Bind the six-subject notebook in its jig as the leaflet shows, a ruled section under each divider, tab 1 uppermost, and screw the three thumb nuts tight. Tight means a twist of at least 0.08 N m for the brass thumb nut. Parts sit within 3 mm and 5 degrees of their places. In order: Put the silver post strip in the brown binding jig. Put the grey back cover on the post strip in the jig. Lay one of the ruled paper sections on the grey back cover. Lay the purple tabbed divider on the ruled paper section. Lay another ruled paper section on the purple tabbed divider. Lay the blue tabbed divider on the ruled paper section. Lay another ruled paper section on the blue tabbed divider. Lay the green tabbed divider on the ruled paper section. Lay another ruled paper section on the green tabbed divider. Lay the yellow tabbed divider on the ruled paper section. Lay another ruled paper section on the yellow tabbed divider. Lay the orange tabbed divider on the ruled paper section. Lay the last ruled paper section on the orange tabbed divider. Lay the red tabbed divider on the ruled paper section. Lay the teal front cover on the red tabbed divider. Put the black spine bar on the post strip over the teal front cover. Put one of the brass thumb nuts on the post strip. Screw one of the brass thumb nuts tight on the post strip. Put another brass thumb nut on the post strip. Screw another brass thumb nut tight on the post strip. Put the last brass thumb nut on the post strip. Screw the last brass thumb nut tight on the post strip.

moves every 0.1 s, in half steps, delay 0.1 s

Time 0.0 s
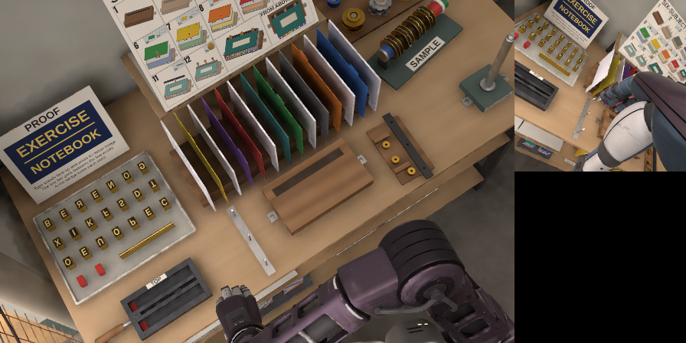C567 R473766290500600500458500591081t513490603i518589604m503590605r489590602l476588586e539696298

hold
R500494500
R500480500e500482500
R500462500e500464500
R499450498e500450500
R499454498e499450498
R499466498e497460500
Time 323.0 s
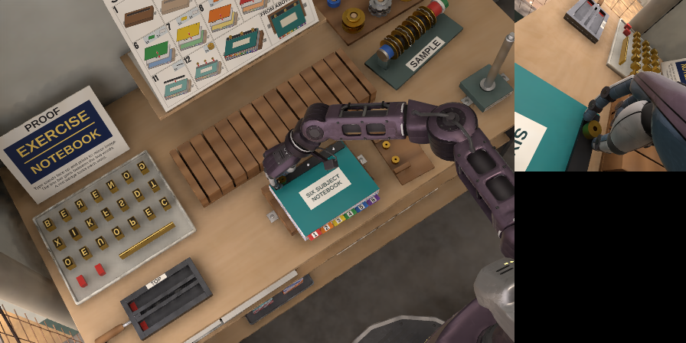C567 R489830380500600500408500460000t502530604i524547604m506536559r492533554l483533548e571768376

Rt511507499
Rt511508498m500500501
Ri496491496
Rt512510497r500500501
Ri496490495
Rt512511496i496490495
Rt513511496
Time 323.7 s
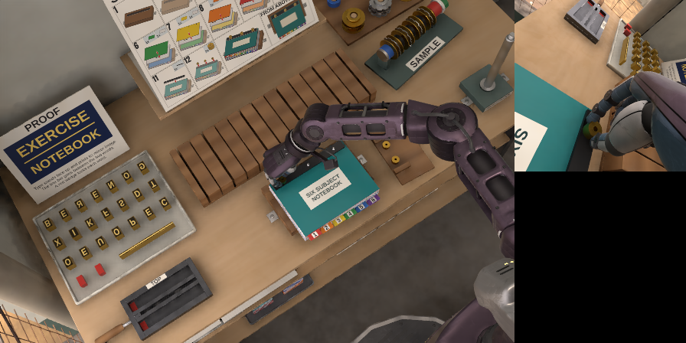C567 R489830380500600500408500460000t504529604i519548605m506536560r492533555l482532549e571768376

Rt513512496
Rt510498501i497502500
Rt509495501i497505500
Rt506493500i498506500
Rt502495500i501504500
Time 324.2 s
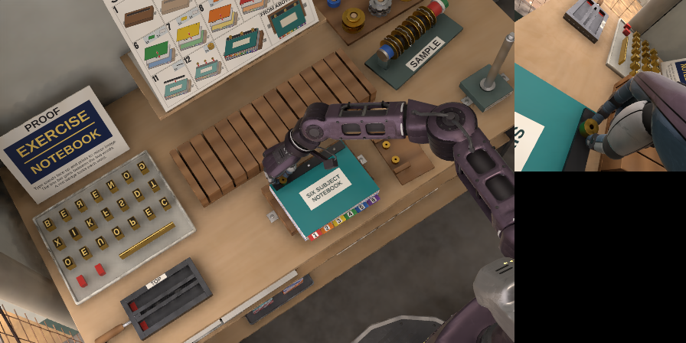C567 R489830381500600500408500460004t510526604i513551605m506536560r492533555l482532549e571768376

Rt495499500i506501500
R499498498t489503500i510497500
Rt488506500i511495500
Rt494507500i506494500
Rt502510500i499491499
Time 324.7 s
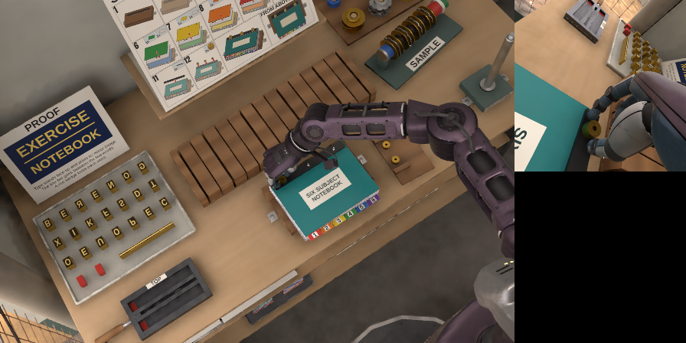C567 R489830380500600500408500460007t503524604i523552605m506536560r492533555l482532549e571768376

Rt509512499i494488497
Rt510512498i493487496
Rt511507499i495491497
hold
Rt511508498i497491496
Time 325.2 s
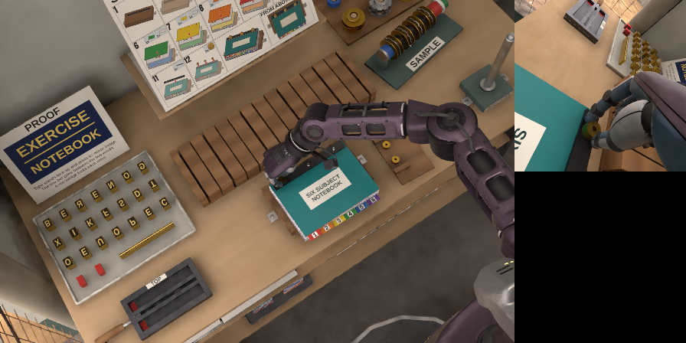C567 R489830380500600500408500460000t504530605i521547606m506536560r492533555l482532549e571768376

Rt511509497
Rt511510497i496491495
Ri496490495
Rt512511497
hold
Ri498490496
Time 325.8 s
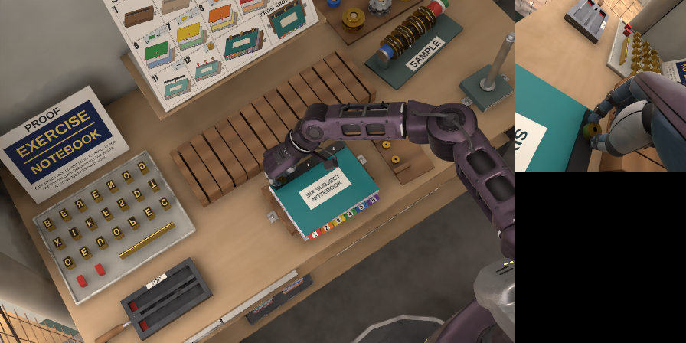C567 R489830380500600500408500460001t504529604i517548605m506536560r492533555l482532549e571768376

Rt508508498i498493497
Rt507499500i499501499
Rt503493500i500506500
hold
Rt503495500
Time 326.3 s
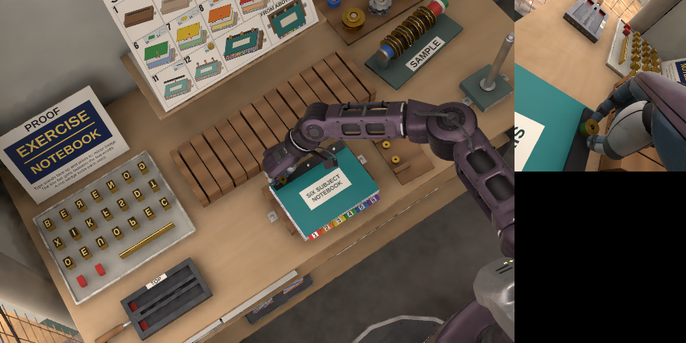C567 R489830381500600500408500460007t508525604i516553605m506536560r492533555l482532549e571768376

Rt503498500i499502500
Ri498501500
Rt499500500i500499500
Rt501500500i499500500m500500501
Ri498501500m500500502l500500501
hold
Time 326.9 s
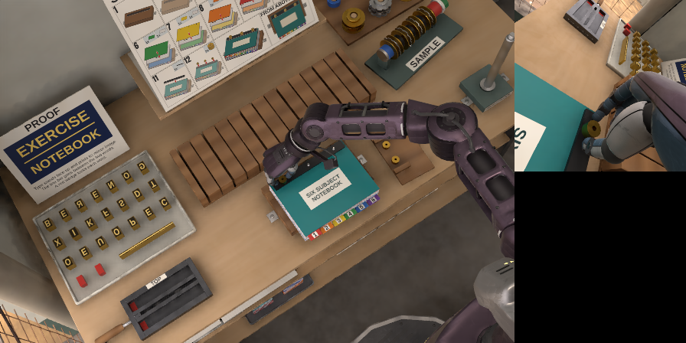C567 R489830380500600500408500460011t511522604i514555605m506536561r492533555l482532549e571768376

R503490498t501492500i499510500
R507470499
R529460505t500493500
R566470516502498499500
R604490525
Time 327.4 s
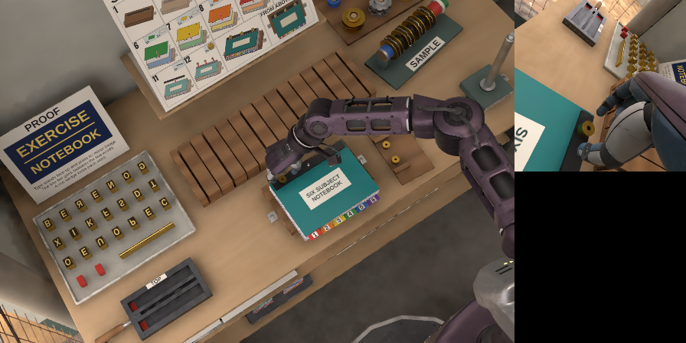C567 R491826381500600500408500460023t513515604i513564605m506536562r492533556l482532550e574766378

R620498529500496500500e611492521
R625500529e614492514
R622500528500496500500e609494505
R622502528e604494499
R620500529499496498500
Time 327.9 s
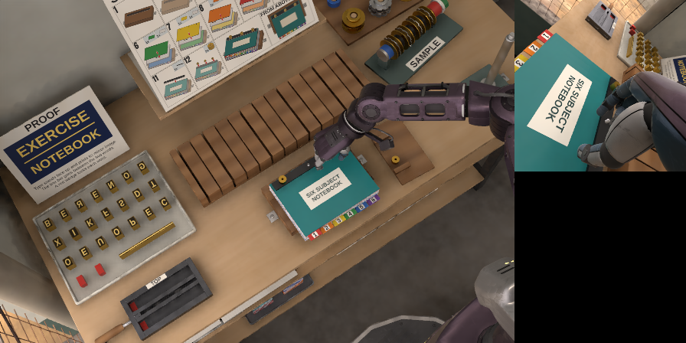C567 R520825388499600501409500458024t512514604i513565605m506536562r492533556l482532550e599764382

R619506528499496498500
R615516526
R604536525
R586558521500498500500
R566570516
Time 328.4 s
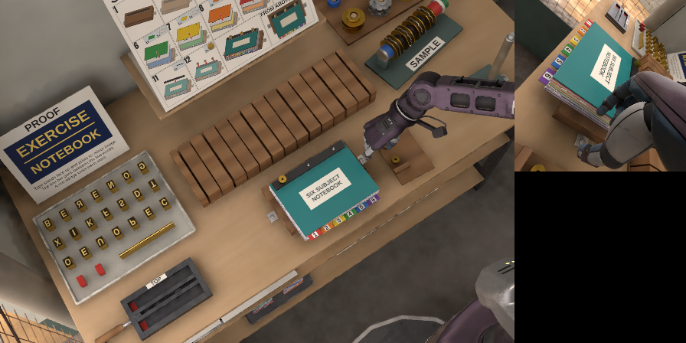C567 R546829395500600501410500456024t512514604i513565605m506536562r492533556l482532550e620764379

R550568511502498499500
R533552507
R518528504
hold
hold
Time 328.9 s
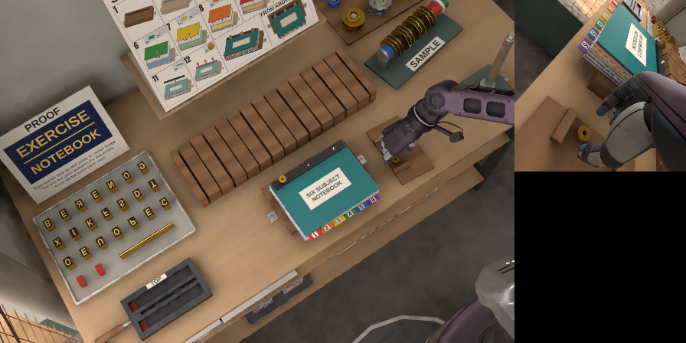C567 R556841397500600501411500455024t512514604i513565605m506536562r492533556l482532550e624769376

hold
hold
hold
R498498497
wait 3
R499510498t500505500i500496500
R499522498
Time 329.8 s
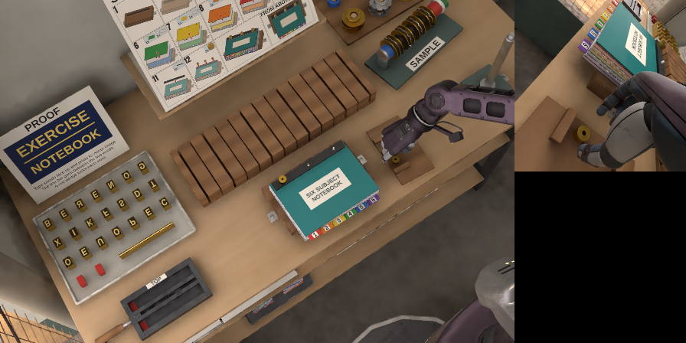C567 R556841397500600501411501455024t512514604i513565605m506536562r492533556l482532550e624769376

R499530498497498500500t500505500i500496500
R499528498t500501500e484510502
R499518498t500504500i500496500r500500499
Rt500501500i500497500r500501500
Rt500504500i500496500
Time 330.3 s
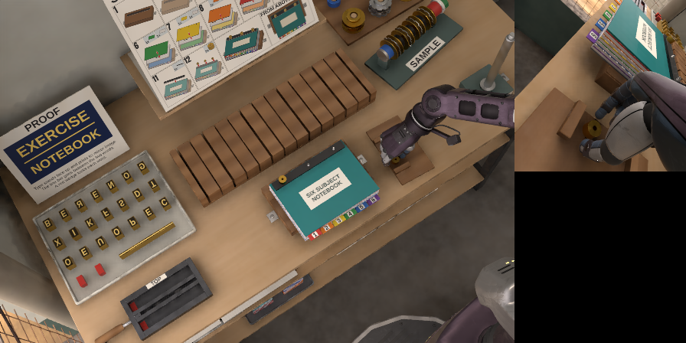C567 R555847397500600500411500454015t513520604i513559605m506536562r492533555l482532550e622771377

Rt501509498i501492498m500500498r500500498l500501498
Rt501500500i500501500m499500500r500499500l500501500
Rt500503500i500497500
Rm500500501r500500501l500500501
hold
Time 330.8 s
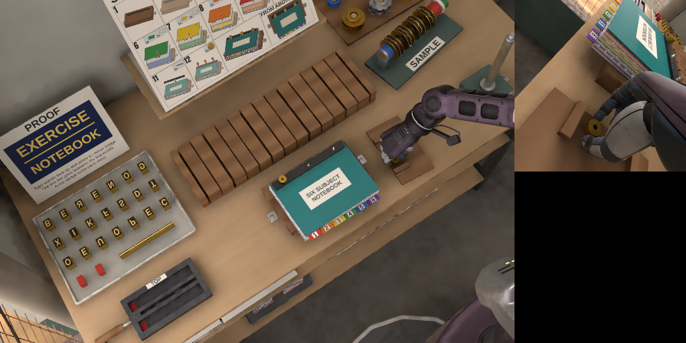C567 R555847397500600500411500454010t513524604i513556605m505536562r492533555l482533550e622771377

Rt500503500i500502500
Rt500504500
hold
Rt500504500
Rt500504500
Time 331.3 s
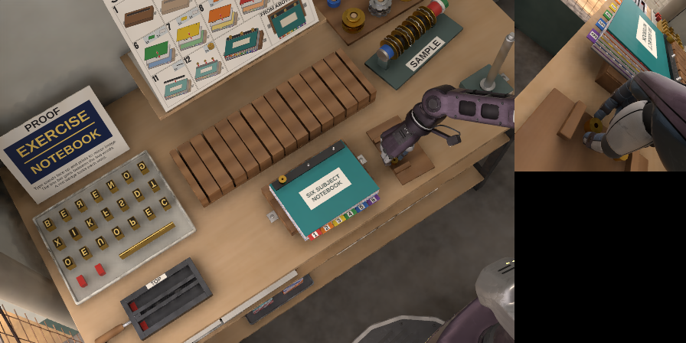C567 R556847397500600500411500454006t513528604i513557605m505536562r492534555l482533550e622771377

Rt500504500i500501500
Rt500503500
Rt500503498i500496499
Rt501507497i501491498m500500498r500500498l500500498
Rt501510496i502488497m500500497l501500498
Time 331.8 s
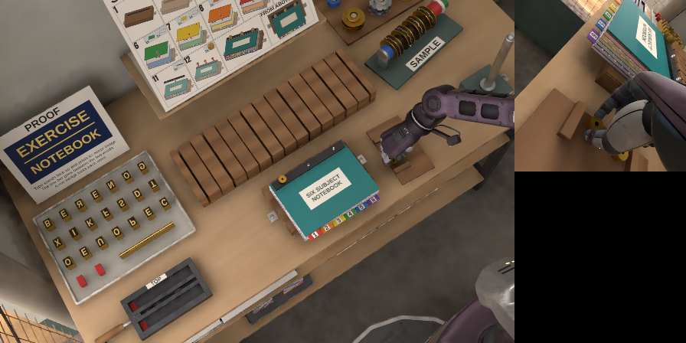C567 R555847397500600500411500454004t513531604i513558605m505536562r492534555l482533550e622771377

Ri501489498r500500497
Rm500500497l501500498
Rm500500497r500500498
Rr500500498l500500498
Rm500500497r500500498l500500498
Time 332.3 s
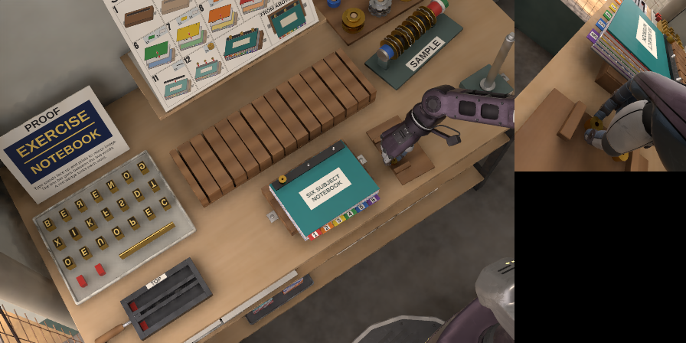C567 R555847397500600500411500454002t513531604i513556605m506536557r492533552l483533546e622771377

hold
R499496498m500500498r500500498l500500498
R499474498
R499446498t500510497m500501498r500501498
R496412498
R486396496
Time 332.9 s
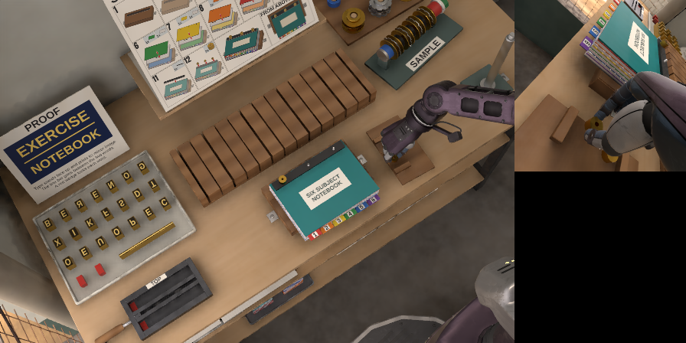C567 R555841397500600500411500454003t513531604i513556605m506537554r492534549l482533544e623769377

R453404492500502500500
R419430488500504500500i502490497r499501499l500501499
R391460485500506500500e427490524
R377480483e409496524
R375492481500506500500e401500520
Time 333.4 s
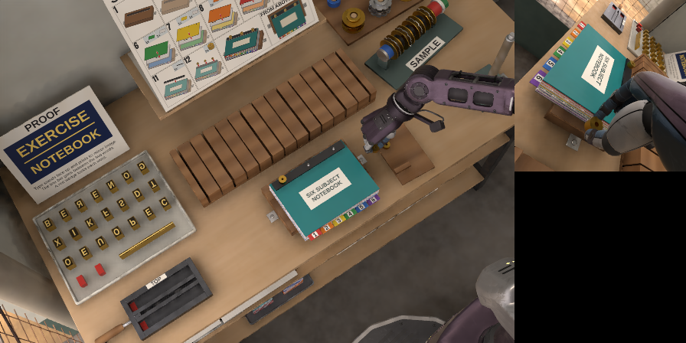C567 R540824395500600500410500457003t513531604i513556605m506537553r491535547l482534543e619763379

R374494480
R377494480501506502500
R381494482501506502500
R401498482
R427500482
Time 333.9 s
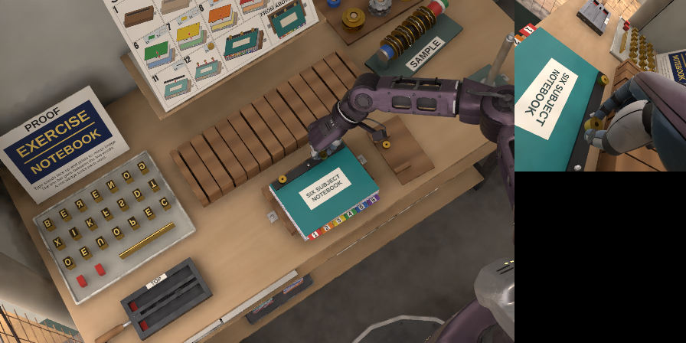C567 R511823392500600500408500461003t513531604i513556605m506537553r491535547l482534543e595764382

R460502485
R484500492
hold
hold
R503512498
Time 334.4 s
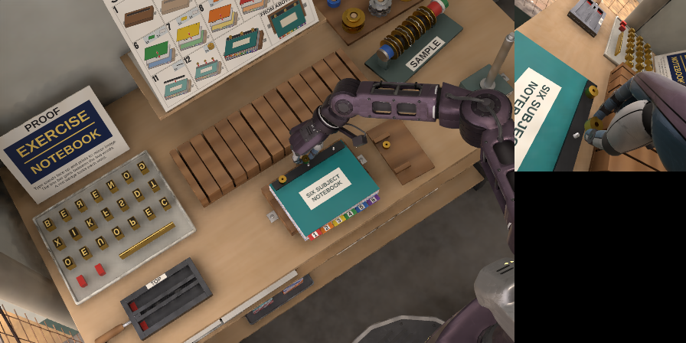C567 R504823390500600500408500461003t513531604i513556605m506537553r491535547l482534543e585765381

R506524498498500501500
R507528499497500502500e503514498
R506524501
R503518500
R502514496
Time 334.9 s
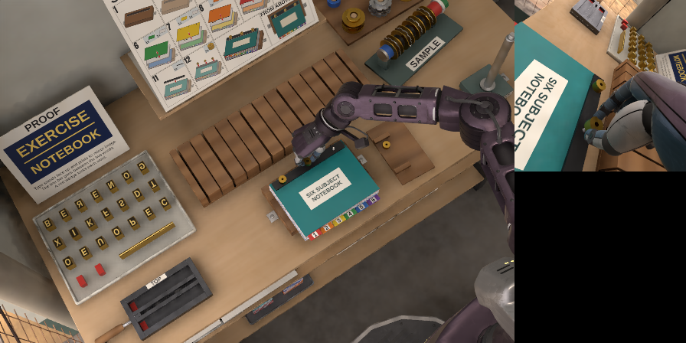C567 R505828390499600499408498461003t513531604i513556605m506537553r491535547l482534543e586767380

hold
hold
R499500498
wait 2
Rt501506498i501494498m500500501r500500501l500500501
Rt500496500i500504500m500500502r500500502
Rt498495500i501505500r500499502l500499502
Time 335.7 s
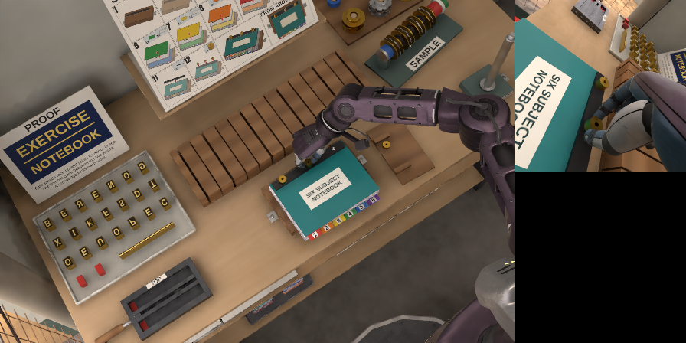C567 R505829390499600499408498461003t513530604i513556605m506537553r491535548l482534543e586768380

Rt494497500i505503500m500500502r500499502
Rt490501500i509499500m500500502l501499502
Rt489505500i510495500r500500502
Rt493507500i507494500m500500502
Rt500509499i501492499
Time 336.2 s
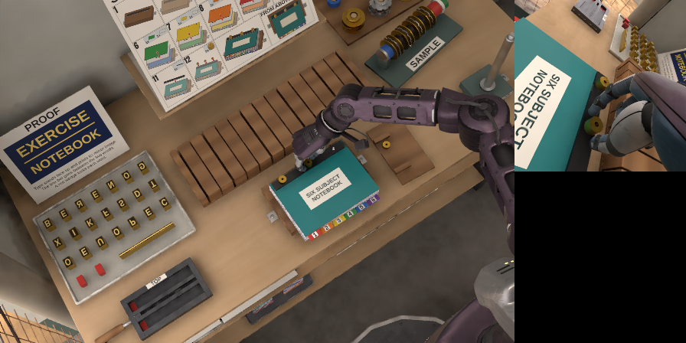C567 R505830390499600499408498461005t502529604i523556605m506537556r492534551l482533546e586768380

Rt507512499i496489498l500500501
Rt511513498i494488497r500500501
Rt511507499i495492498m500500501
Rt511507498i496492497
hold
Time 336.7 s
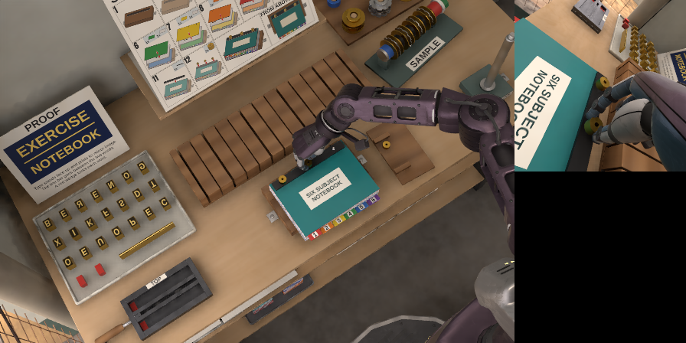C567 R505829390499600499408498461000t504535605i521552605m506537558r492534552l482533547e586768380

Rt510509496i496491496
Rt510510496i495490496
Rt510511495
Rt510512495i496488496
Rt509514495
